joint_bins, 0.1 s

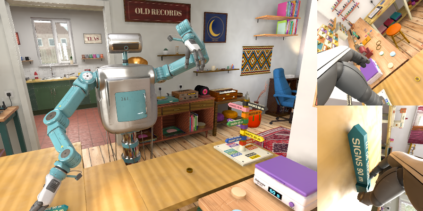R joints 45 42 -54 66 -3 -65 31, 561 -518 22, -10 -73 -67, 99 -14 1, 20, tips 15 22 124, 16 71 125, 6 43 74. L joints 125 48 -77 101 87 -99 52, 468 229 495, 0 0 -100, -100 0 0, 96, tips 15 12 123, 21 -106 124, 4 -106 125. Torso joints 383. Base. Camera 1256 -304 559, -89 38 -26, 41 91 -3

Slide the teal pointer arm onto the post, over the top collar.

128 128 128 127 128 129 128 39 128 129 128 128 127 128 128 128 128 128 128 128 128 128 128 128 255 128 128 128 128 128 128 128 128 128 128 128 128 128
